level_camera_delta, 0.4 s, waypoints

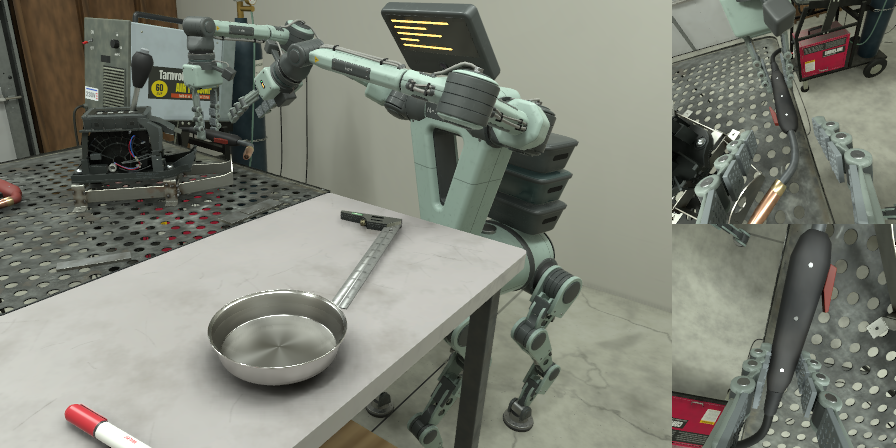R -320 320 1351, 0 100 -1, -64 0 -77, 28. L -197 252 1235, -58 59 57, 70 0 72, 66. Camera 400, 0 39 92, 100 -1 0

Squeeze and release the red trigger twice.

R524472477500502500472 L501500500
